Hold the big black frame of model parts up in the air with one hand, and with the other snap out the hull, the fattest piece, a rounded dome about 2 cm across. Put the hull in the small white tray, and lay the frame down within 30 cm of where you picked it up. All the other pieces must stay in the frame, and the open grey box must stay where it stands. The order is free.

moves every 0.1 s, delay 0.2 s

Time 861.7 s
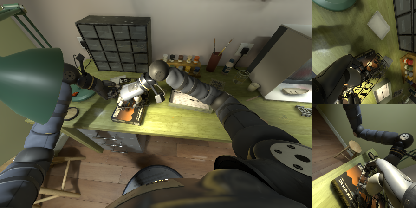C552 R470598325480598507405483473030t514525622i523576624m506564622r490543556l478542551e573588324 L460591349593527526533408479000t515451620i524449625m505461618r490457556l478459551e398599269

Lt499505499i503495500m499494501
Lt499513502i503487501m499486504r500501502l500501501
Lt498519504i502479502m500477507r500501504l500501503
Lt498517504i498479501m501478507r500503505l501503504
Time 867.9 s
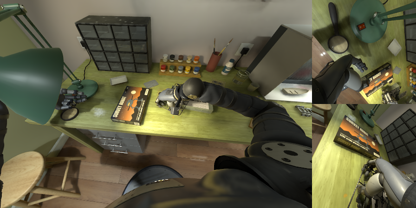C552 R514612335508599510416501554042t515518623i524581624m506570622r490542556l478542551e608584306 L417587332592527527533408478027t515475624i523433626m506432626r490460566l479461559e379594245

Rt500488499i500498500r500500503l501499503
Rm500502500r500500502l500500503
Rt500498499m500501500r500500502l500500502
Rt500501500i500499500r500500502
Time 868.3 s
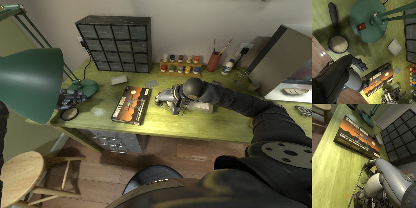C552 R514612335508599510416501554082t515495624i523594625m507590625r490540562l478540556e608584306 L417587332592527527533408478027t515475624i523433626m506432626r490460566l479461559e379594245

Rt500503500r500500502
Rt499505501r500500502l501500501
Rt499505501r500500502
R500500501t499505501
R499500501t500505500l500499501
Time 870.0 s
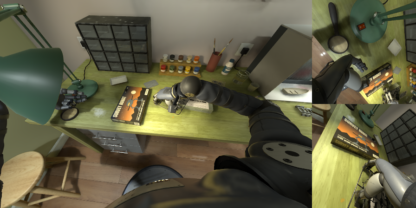C552 R512611337508599510416501554074t515502624i524592625m507591625r490540566l478539560e605584308 L417587332592527527533408478027t515475624i523433626m506432626r490460566l479461559e379594245

R502492497
R504492497
R504492496
R503491497
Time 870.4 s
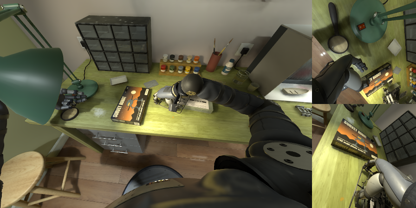C552 R512608336508599510416501554075t515502624i524592625m507591625r490540566l478539560e605583309 L417587332592527527533408478027t515475624i523433626m506432626r490460566l479461559e379594245

R501490498
R500488499
R500485500
R500481500
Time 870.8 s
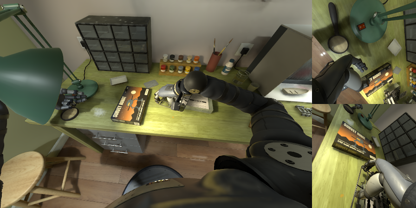C552 R513604335508599510416501554075t515502624i524592625m507591625r490540566l478539560e606581309 L417587332592527527533408478027t515475624i523433626m506432626r490460566l479461559e379594245

R500480500
R500480500
R500481500
R500483500
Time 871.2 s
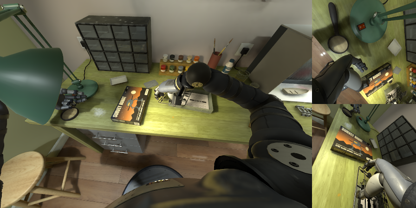C552 R513597335508599510416501554075t515502624i524592625m507591625r490540566l478539560e604579312 L417587332592527527533408478027t515475624i523433626m506432626r490460566l479461559e379594245

R500488500
hold
hold
hold
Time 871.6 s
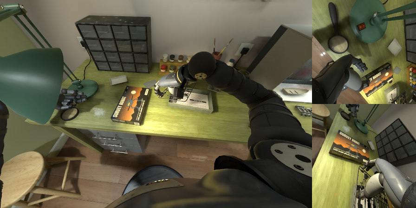C552 R513590335508599510416501554075t515502624i524592625m507591625r490540566l478539560e603576315 L417587332592527527533408478027t515475624i523433626m506432626r490460566l479461559e379594245

hold
hold
hold
hold
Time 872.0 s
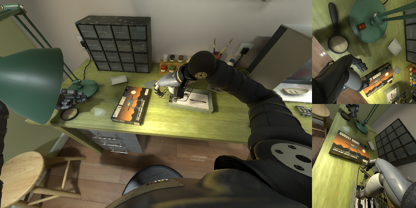C552 R513590335508599510416501554075t515502624i524592625m507591625r490540566l478539560e602576315 L417587332592527527533408478027t515475624i523433626m506432626r490460566l479461559e379594245

hold
hold
hold
R500500502501502500500t500497500i500502500m500503500
R500501504502504500500
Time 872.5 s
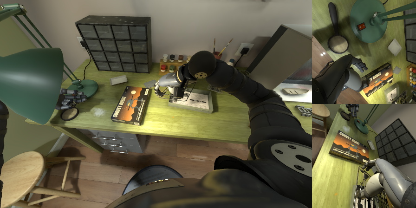C552 R513590335508599510416501554075t515502624i524592625m507591625r490540566l478539560e603576315 L417587332592527527533408478027t515475624i523433626m506432626r490460566l479461559e379594245

R499502507504507500500m500502500
R499502510505510501500
R499502512506511501500
R499503512506511500500
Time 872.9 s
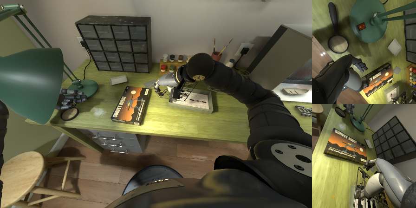C552 R513590337509599514421498561080t515499624i524594625m507594625r490540566l478539560e602576315 L417587332592527527533408478027t515475624i523433626m506432626r490460566l479461559e379594245

R499503512506511500500
R499503512506511501500
R499503512506512501500
R499503512506512500500
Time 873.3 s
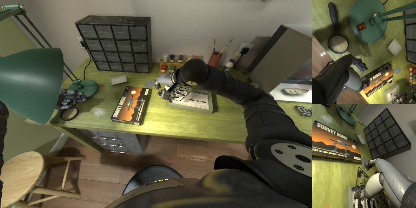C552 R513591343510597521432492573080t515499624i524594625m507594625r490540566l478539560e599578316 L417587332592527527533408478027t515475624i523433626m506432626r490460566l479461559e379594245

R499503512506511500500t499501500
R499503512506511500500
R498503512507511501500
R498503512507511501500
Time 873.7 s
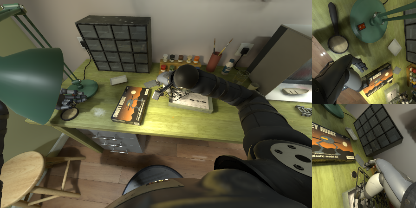C552 R512593348514595527446484583080t515499624i524594625m507594625r490540566l478539560e595580318 L417587332592527527533408478027t515475624i523433626m506432626r490460566l479461559e379594245

R499503512506512500500
R499503512506512500500
R499505511505510500500e490502504
R499508508504507500500
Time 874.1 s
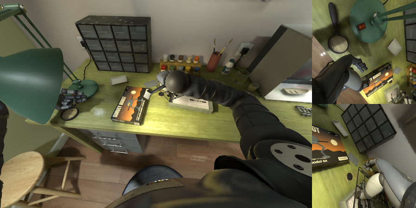C552 R512594354518593533461476589079t515499624i524594625m507594625r490540566l478539560e589583320 L417587332592527527533408478027t515475624i523433626m506432626r490460566l479461559e379594245

R500511505503505500500
R500514502t500501501
R500515500
R500515500
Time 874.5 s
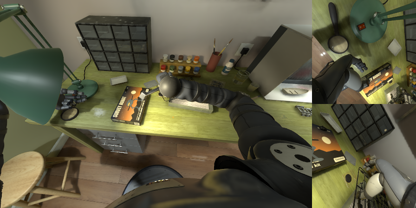C552 R512598357521591536470471591079t515499624i524594625m507594625r490540566l478539560e586585321 L417587332592527527533408478027t515475624i523433626m506432626r490460566l479461559e379594245

R500512500t500501500
R500508500
Rt500500499
hold
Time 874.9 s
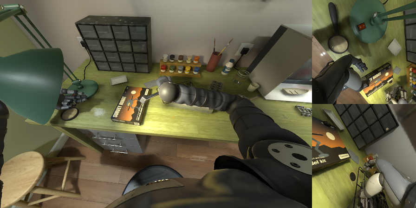C552 R512603357521591536470471591079t515500625i524594625m507594625r490540566l478539560e587588319 L417587332592527527533408478027t515475624i523433626m506432626r490460566l479461559e379594245

hold
Rt500499500
hold
hold
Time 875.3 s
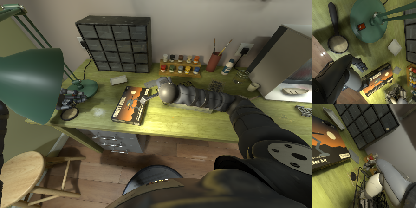C552 R512604357521591536470471591079t515500624i524594625m507594625r490540566l478539560e587588319 L417587332592527527533408478027t515475624i523433626m506432626r490460566l479461559e379594245

hold
hold
Rt499500500
hold
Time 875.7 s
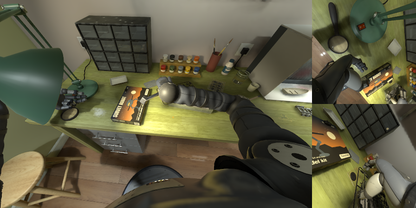C552 R512604357521591536470471591079t515499624i524594625m507594625r490540566l478539560e587588319 L417587332592527527533408478027t515475624i523433626m506432626r490460566l479461559e379594245

Rt499497500i500503500m500502500
R500502500
R500503500i500502500m500502500
R500506500
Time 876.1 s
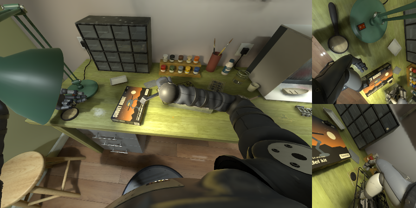C552 R512604357521591536470471591082t515498624i524595625m507595625r490540566l478539560e587588319 L417587332592527527533408478027t515475624i523433626m506432626r490460566l479461559e379594245

R500507500
R500508500
R500508500
R500507500t500500499
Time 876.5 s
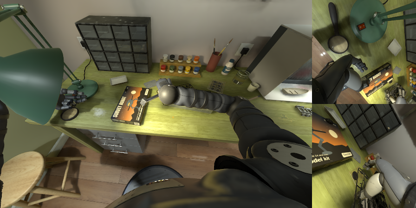C552 R512607357521591536470471591085t515496624i524596625m507596625r490540566l478539560e587589318 L417587332592527527533408478027t515475624i523433626m506432626r490460566l479461559e379594245

R500504500500500501500
R500502500500500502500
R501500500499500504500
R501499500497500506500
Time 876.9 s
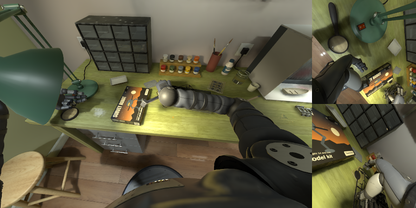C552 R511610357520591536471471591085t515497624i524596625m507596625r490540566l478539560e588590317 L417587332592527527533408478027t515475624i523433626m506432626r490460566l479461559e379594245

R500499500497500508500t501501501e509498497
R500500499497500509500
R501500500496500510500
R500500500496500510500
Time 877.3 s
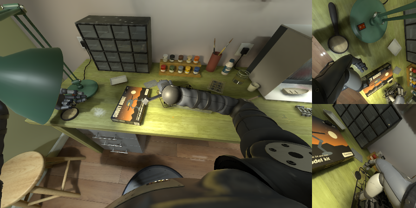C552 R511610357511594533473471592085t515497624i524596625m507596625r490540566l478539560e591590315 L417587332592527527533408478027t515475624i523433626m506432626r490460566l479461559e379594245

R500500500497500509500
R500500500497500507500
R501499500498500505500
hold
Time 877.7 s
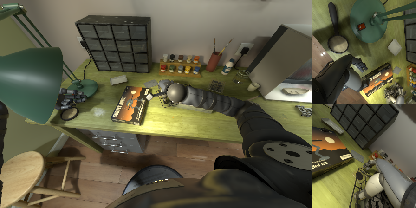C552 R511610357498596527477473594084t516497624i524596625m507596625r490540566l478539560e595590312 L417587332592527527533408478027t515475624i523433626m506432626r490460566l479461559e379594245

Rt499500500
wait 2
Lt505498501i501495500m500499500
Lt527486498i502480500m500488503r500501505l500500501
Lt547467486i503452491m500465504r498491534l500501514
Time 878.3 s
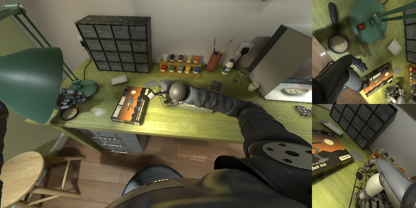C552 R511609357495596526478473594084t515497624i524596625m507596625r490540566l478539560e597590311 L417587332592527527533408478027t515475624i523432626m506432626r490460566l479461559e379594245

Lt547449469i502437478m499435491r493449554l493479540
Lt523441457i501450475m498434478r493405532l481436537
Rt500499500 Lt495451462m498456478r494410502l479422514
Lt487470477i500491492r499443478l486438487
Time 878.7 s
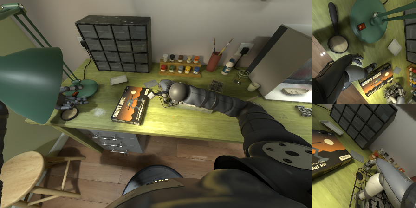C552 R511609357495596526478473594084t515497624i524596625m507596625r490540566l478539560e597590311 L417587332592527527533408478042t567436605i527376614m506382626r486435615l477454589e379594245

Lt494491492i498501502m500497497l496474485
Lt498506505i494519516m499522514r500502501
Lt493522513i490552527m499569515r502548519l502516510
Rt500501500 Lt481535513i493578520m501596482r506591500l511559512
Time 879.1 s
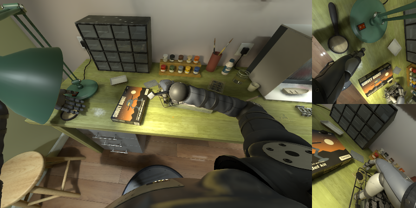C552 R511609357495596526478473594085t515496624i524596625m507596625r490540566l478539560e597590311 L417587332592527527533408478026t560399575i526362603m504353609r483358601l458380588e379594245

Lt469544502i497567509m503577454r507589462l518578483
Lt471538494i500539499m503536453r505553451l516560463
Rt501500500 Lt482523493i500518496l510524461
Lt491509496i500508498m500501492l504503481
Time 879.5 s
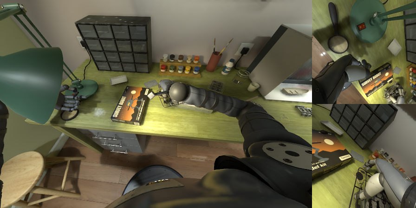C552 R511609357495596526478473594084t515497624i524596625m507596625r490540566l478539560e597590311 L417587332592527527533408478000t536438587i517440627m506454588r489456590l471452590e379594245

Lt496502498i500504499r500500494
R500500500500500498500t500505500i500495500m500495500 Lt497501499i500502499m500500499l500499498
R499499500502500493500 Lr500499496
R499498500504500489500i500495500m500495500 Lt499501499
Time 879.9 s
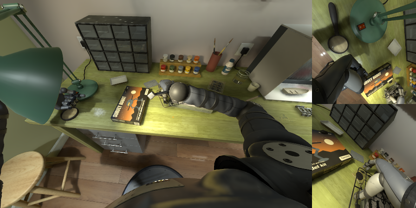C552 R511609357496596526478474594084t516497625i524596625m507596625r490540566l478539560e597590311 L417587332592527527533408478000t522454581i517450625m506456574r490461569l478462561e379594245

R500498500504500486500t499504500i500495500m500495500 Li500501500
R500498500504500486500t499504500i500495500m500495500 Li500500501
R499498500504500487500t500504500i500495500m500495500
R500499500503500491500t500504500i500495500m500495500 L501500500500501500500
